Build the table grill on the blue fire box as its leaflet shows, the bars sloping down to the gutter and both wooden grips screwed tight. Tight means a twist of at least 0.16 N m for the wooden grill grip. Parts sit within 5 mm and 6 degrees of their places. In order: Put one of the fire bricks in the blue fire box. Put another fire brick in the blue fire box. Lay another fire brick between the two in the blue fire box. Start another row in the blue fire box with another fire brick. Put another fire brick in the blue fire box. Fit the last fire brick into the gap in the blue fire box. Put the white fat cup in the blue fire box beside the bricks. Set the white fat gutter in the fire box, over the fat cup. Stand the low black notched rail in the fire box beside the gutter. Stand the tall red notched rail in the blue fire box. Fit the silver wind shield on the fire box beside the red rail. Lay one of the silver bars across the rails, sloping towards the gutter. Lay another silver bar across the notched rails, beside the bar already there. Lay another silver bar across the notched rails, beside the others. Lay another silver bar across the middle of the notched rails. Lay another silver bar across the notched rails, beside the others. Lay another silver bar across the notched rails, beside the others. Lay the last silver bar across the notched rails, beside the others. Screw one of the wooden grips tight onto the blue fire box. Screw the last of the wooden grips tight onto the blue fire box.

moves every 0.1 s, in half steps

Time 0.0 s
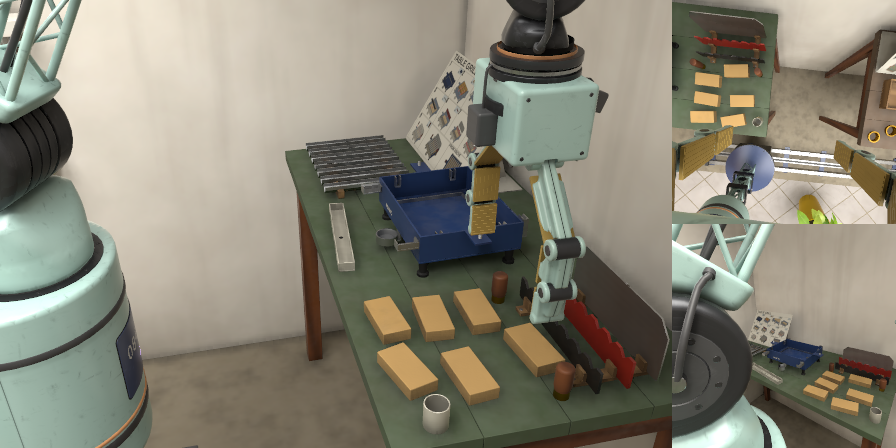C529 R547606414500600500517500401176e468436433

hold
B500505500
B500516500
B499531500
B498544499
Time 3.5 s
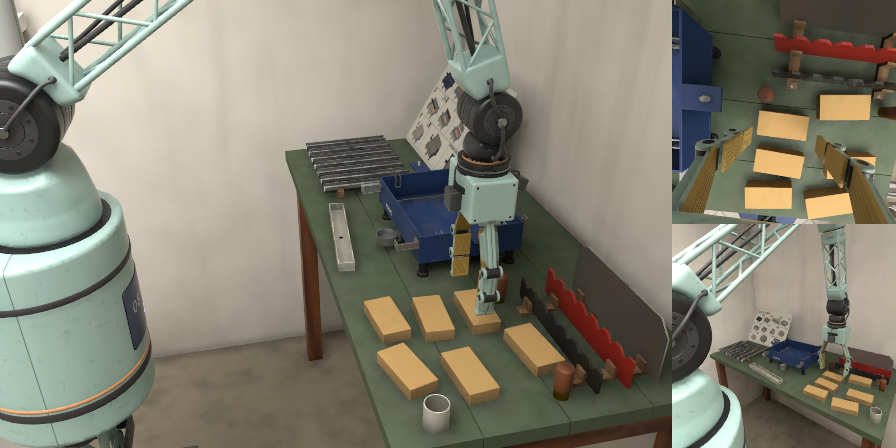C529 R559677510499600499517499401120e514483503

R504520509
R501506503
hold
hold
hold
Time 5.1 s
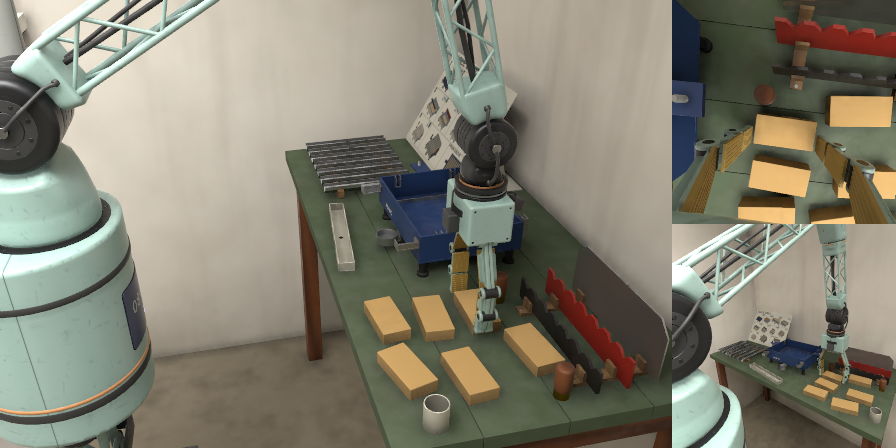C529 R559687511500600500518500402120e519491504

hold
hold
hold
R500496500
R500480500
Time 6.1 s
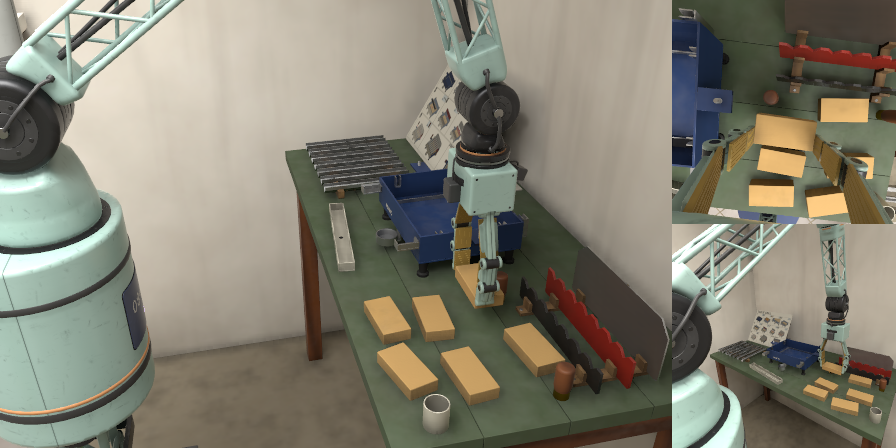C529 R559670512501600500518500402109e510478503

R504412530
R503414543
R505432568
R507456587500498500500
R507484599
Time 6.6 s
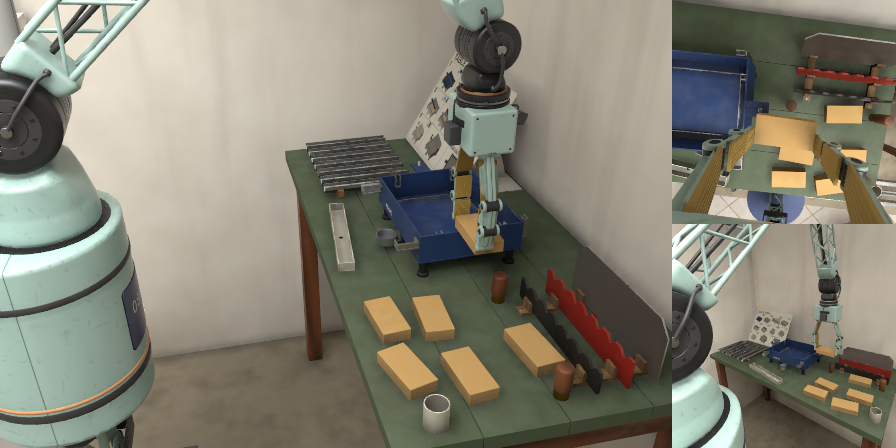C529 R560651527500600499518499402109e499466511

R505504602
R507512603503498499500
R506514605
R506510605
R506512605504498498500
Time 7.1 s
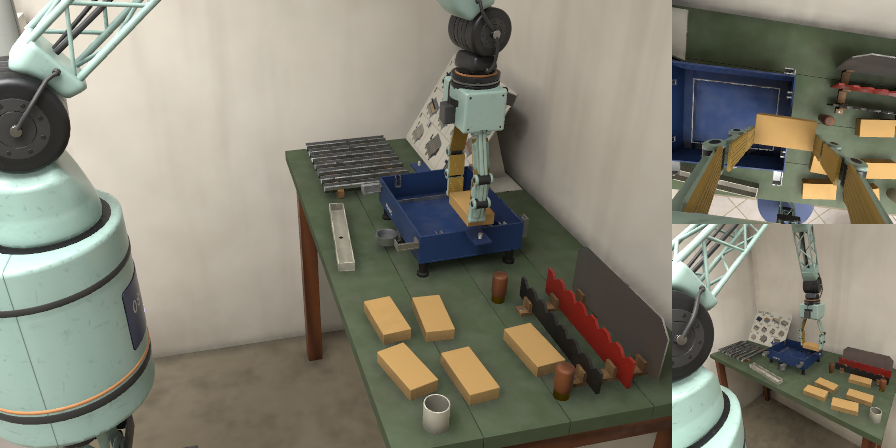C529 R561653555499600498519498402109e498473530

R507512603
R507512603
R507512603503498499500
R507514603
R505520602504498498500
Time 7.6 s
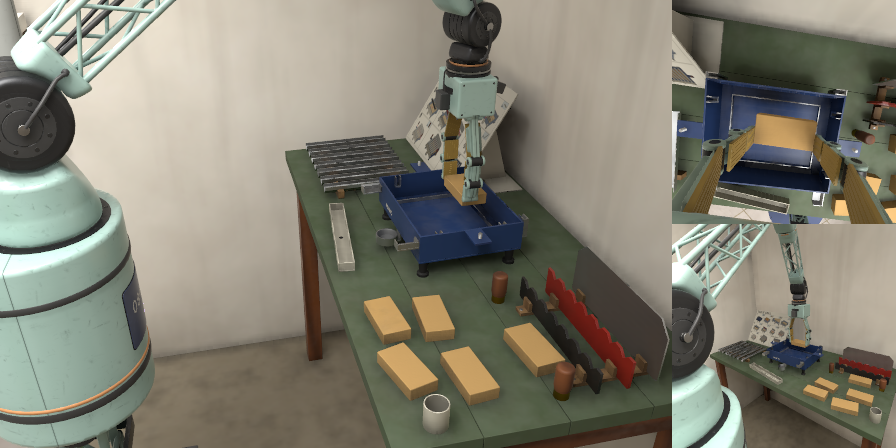C529 R563657583499600498521498402109e498482547

R506528598
R506542577
R506554554
R503554527
R500542507
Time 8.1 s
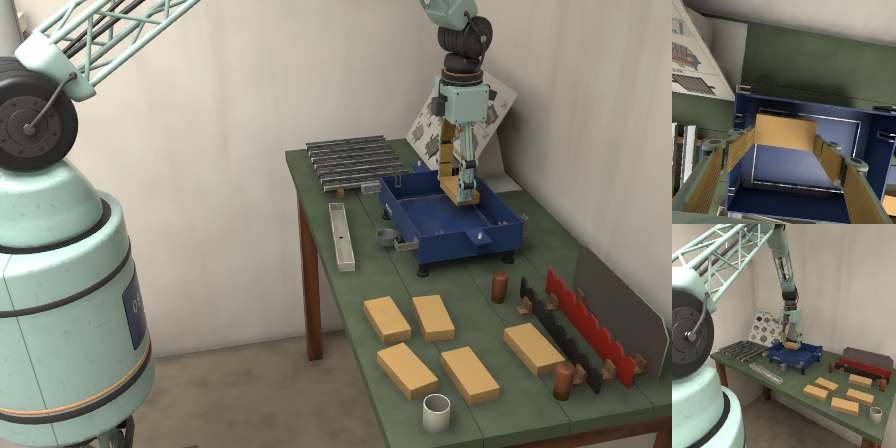C529 R564669602499600498521498402109e500495560

R501522498
hold
hold
hold
hold
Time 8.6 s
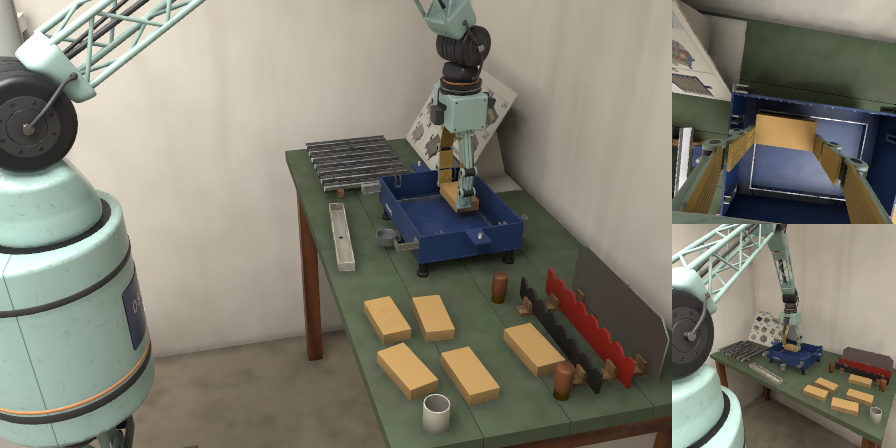C529 R565672602500600500521500402109e501497560

hold
R501498498
hold
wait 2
R500498500500498500500
R501502498499498502500
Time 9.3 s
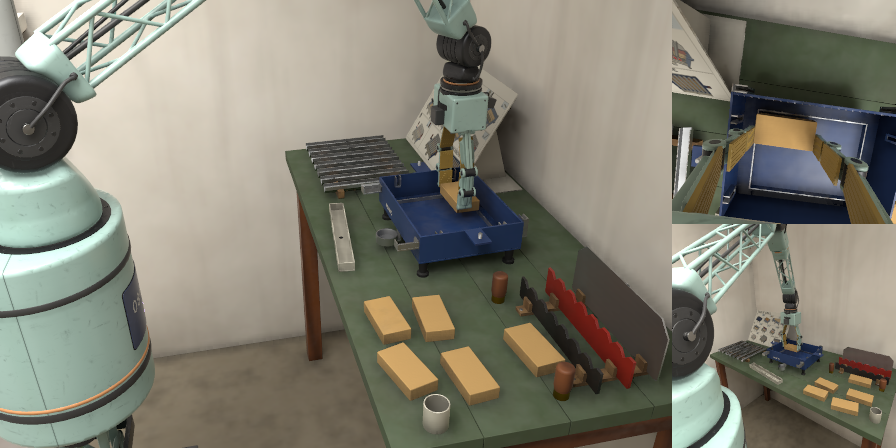C529 R565672601500600500522500402109e501497560

R501506498498500503500
R500510500
R500508500
R503506502
R504504505
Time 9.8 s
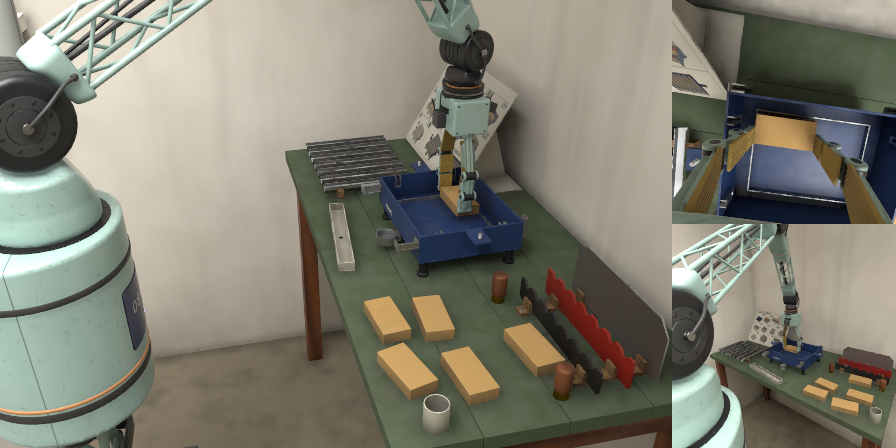C529 R565674601498600499522499402109e502500560

R503504506
R501504503
R500506500
R498506499
R500504500
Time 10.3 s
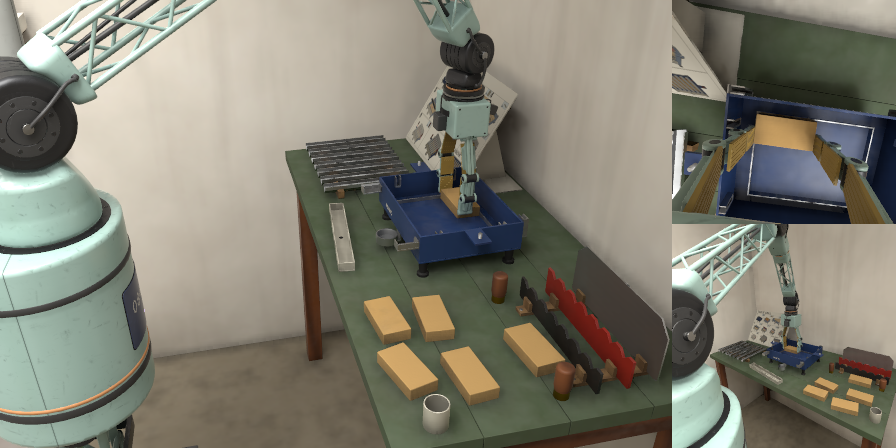C529 R565676602498600499522499402109e503501561

R500498500
R501496498
hold
R500498500
hold
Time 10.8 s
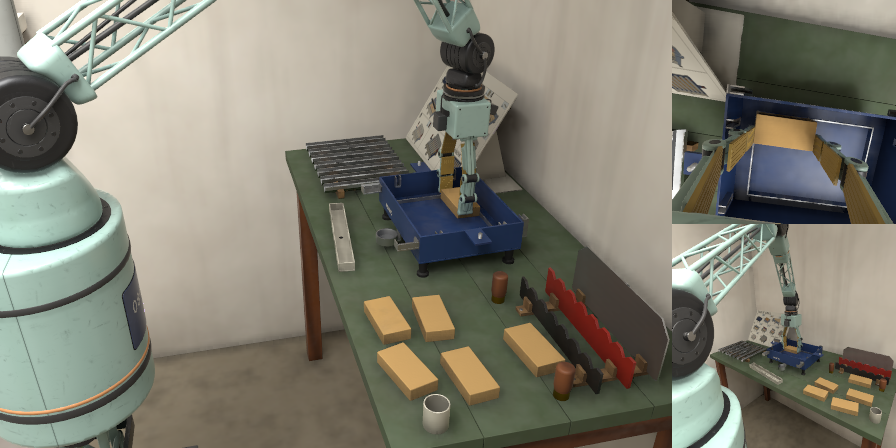C529 R565676602498600499522499402109e503501561

hold
R500500500499500502510
R500500500499500502506
hold
hold
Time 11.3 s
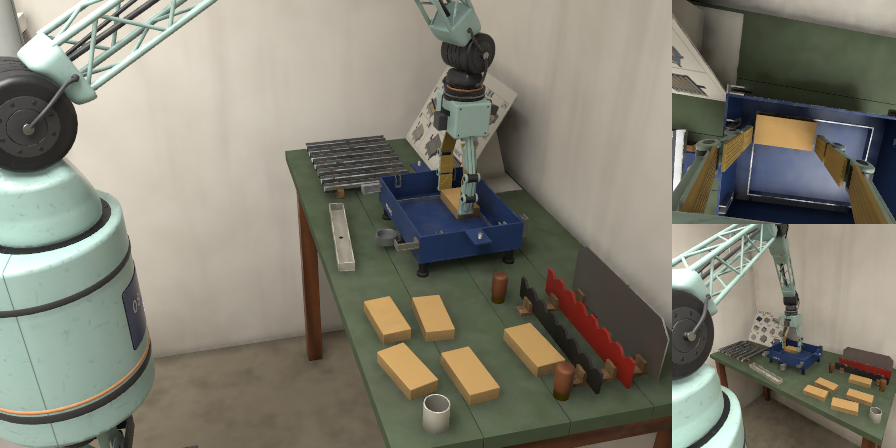C529 R565676602498600498522499402119e503501561

R501498498
R499482497501500498500
R498462496
R496444484501500498500
R493436464501500498500
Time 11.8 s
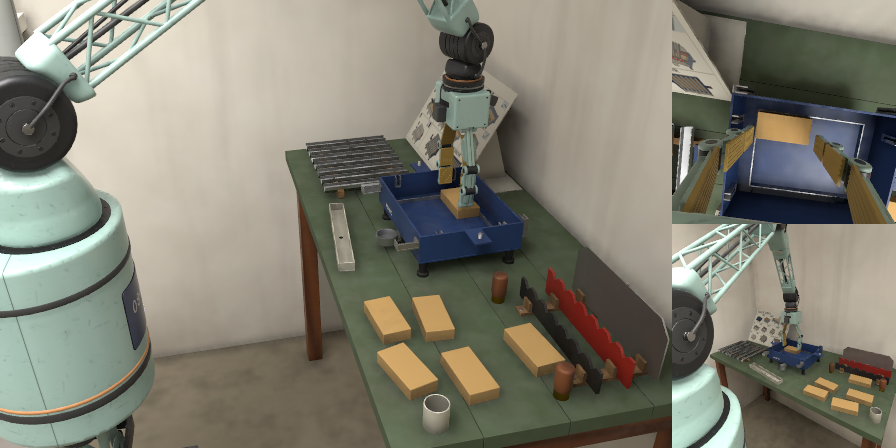C529 R565668600499600499522499402115e500495558

R486442436
R481456417500502500500
R481476406499504502500
R478484402499504502500
R477492399
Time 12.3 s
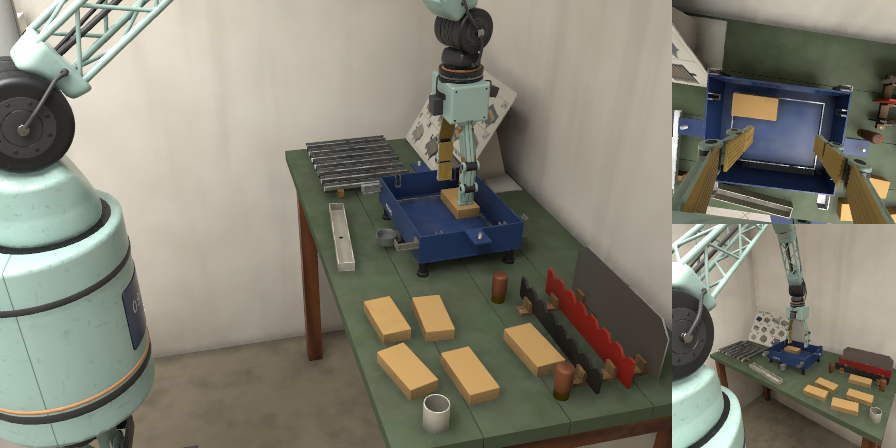C529 R560658578501600501520501402115e497479544

R476498398498502503500
R478502397496504502500
R479504397496504502500
R477502399
R477502399496504502500
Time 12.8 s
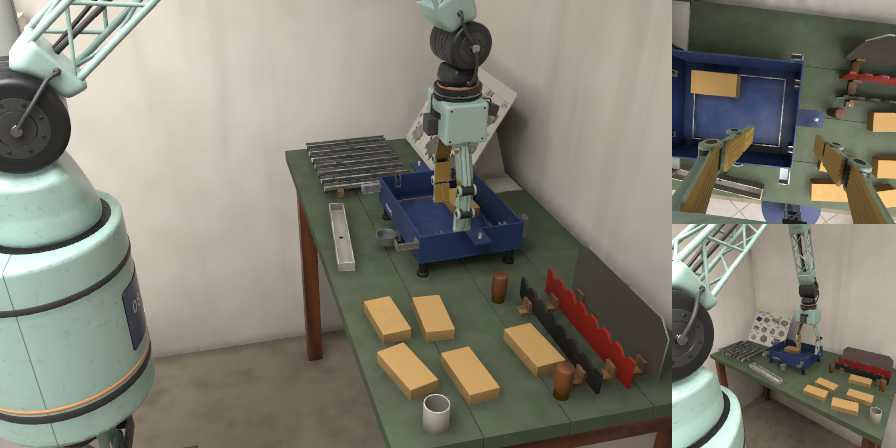C529 R554658551501600501518501402115e498471528

R478504399
R477508399
R477512399497504501500
R478520402
R480532407
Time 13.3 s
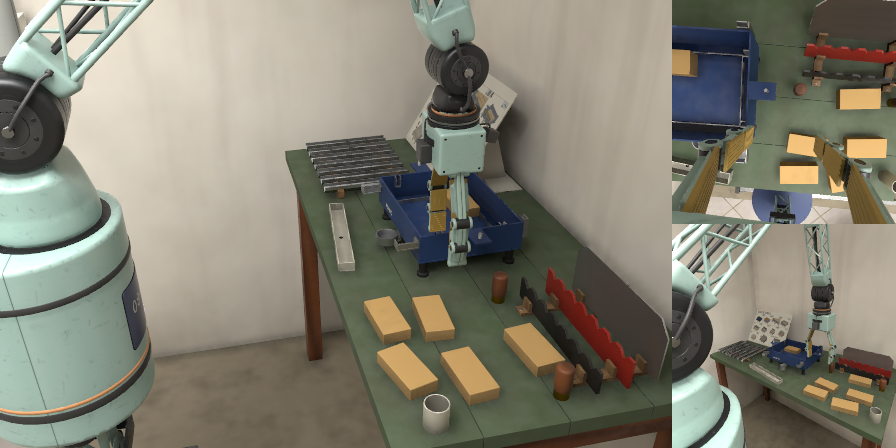C529 R548661523501600501515501401115e501468511

R483546414496502502500
R486558432
R489564455497502501500
R492558477
R498544492
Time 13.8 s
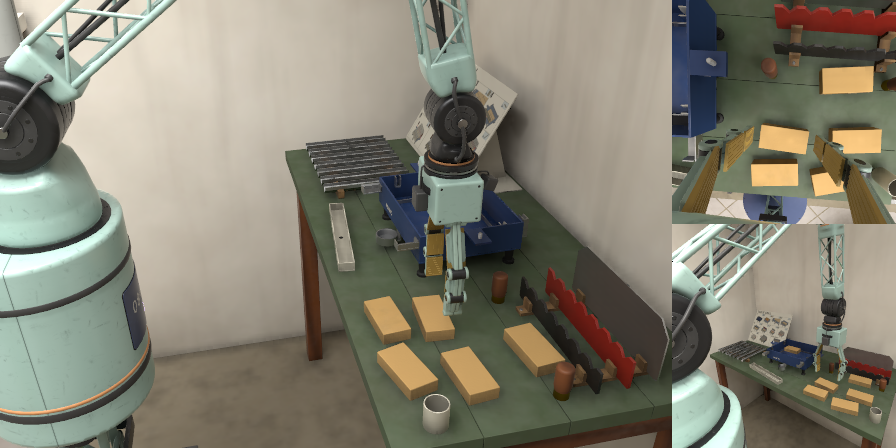C529 R545674508500600501513501401115e511478501

R501524498
hold
hold
hold
hold
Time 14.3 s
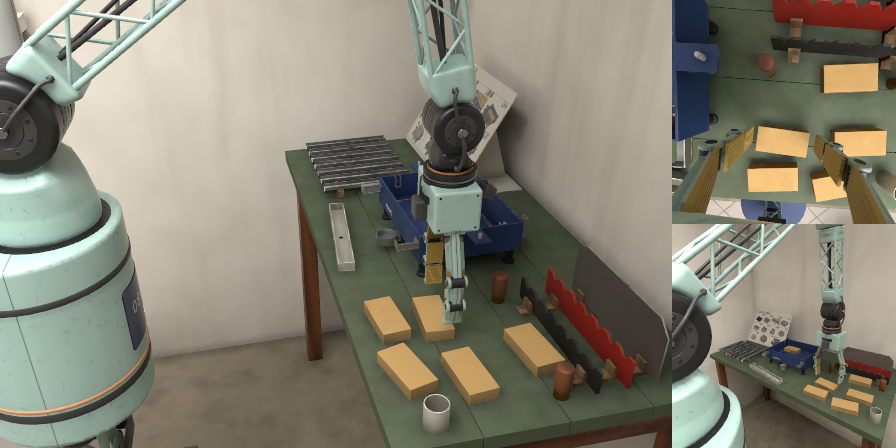C529 R545679507500600500513500401115e512481502

hold
R499500502
hold
hold
hold
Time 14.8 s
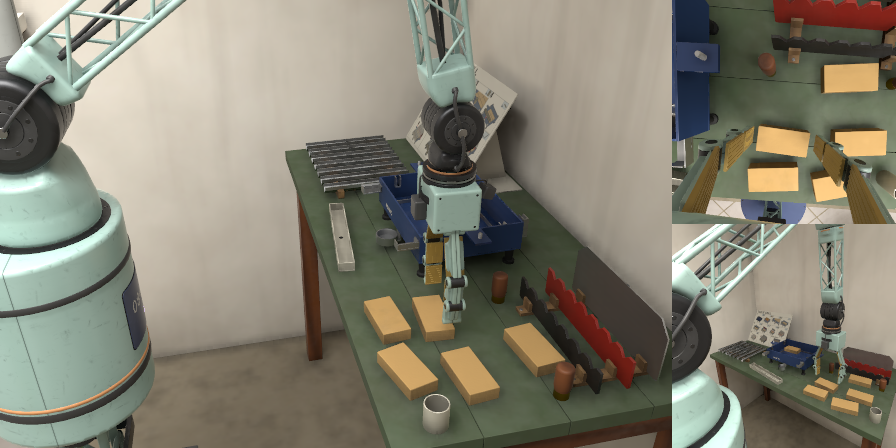C529 R544679507500600500513500401115e512481502

R499512502500500500505
R499524502
R500530500
R498526499
R498524499
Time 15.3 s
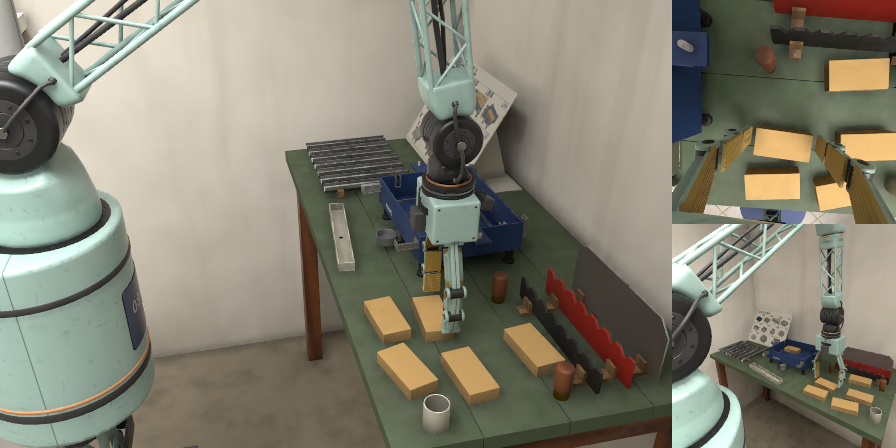C529 R544685507500600500513500401120e516485503

R500520500
R500510500
hold
hold
R500500500500500500480
hold
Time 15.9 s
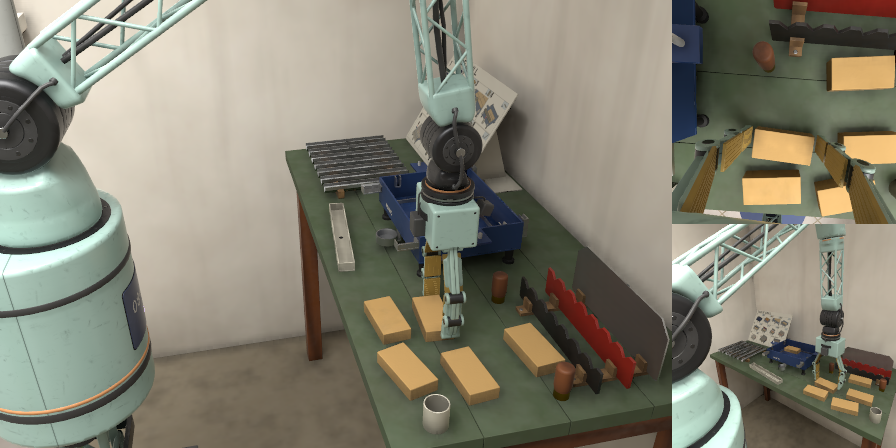C529 R544687507500600500513500401120e517487503

hold
hold
hold
hold
R500496500
R500480500
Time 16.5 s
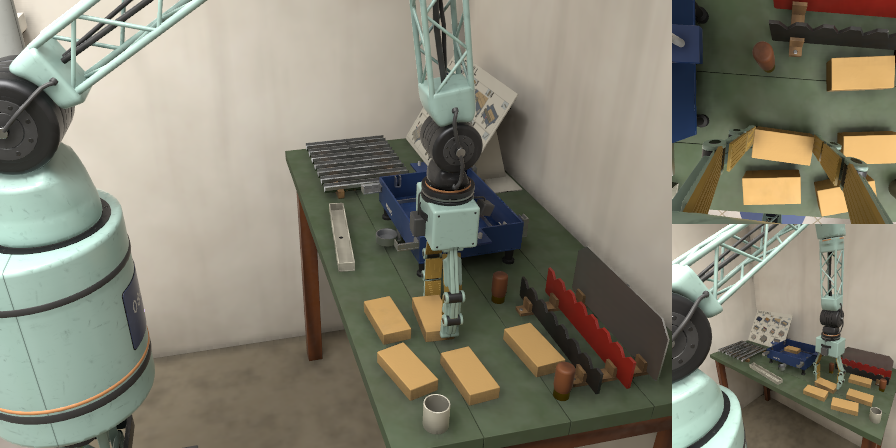C529 R544687507500600500513500401109e517487503

R501458503
R500434507
R499420513
R499412525
R501414538
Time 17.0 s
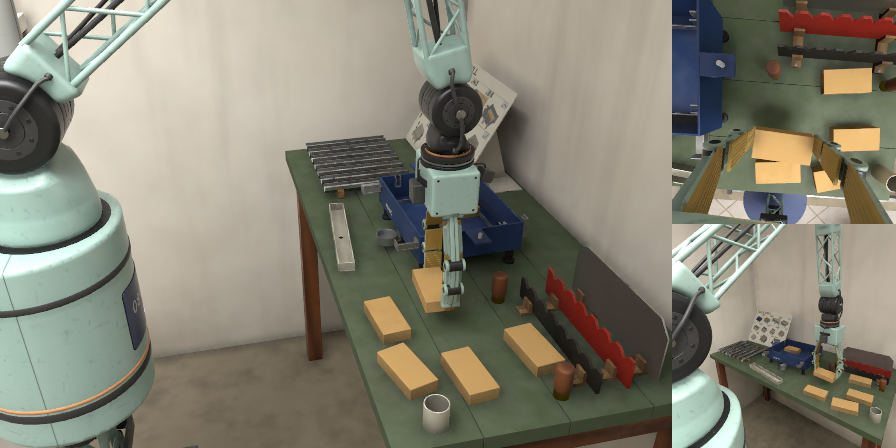C529 R544669510501600500513500401109e506473504

R501422558499498502500
R502432577
R501450593499496502500
R502468600502496501500
R502486608
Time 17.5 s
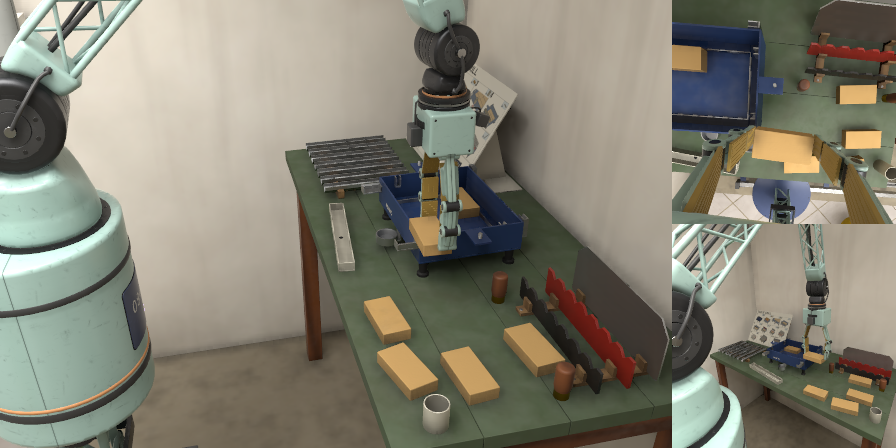C529 R544654532500600498515498401109e494463517

R500494608504496500500
R501500609
R501504609503496499500
R501506609503496499500
R501506609
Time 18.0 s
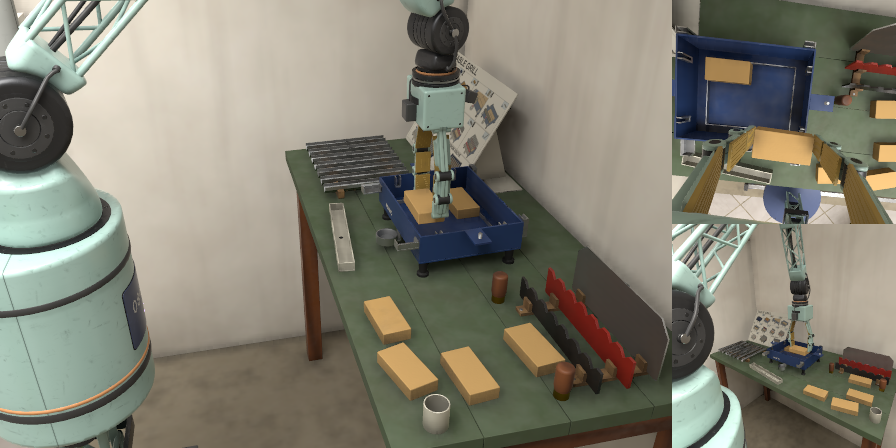C529 R544653561500600498518498402109e490467536

R501510609504496500500
R501514609
R502524605504496500500
R501532598
R502548577504498498500
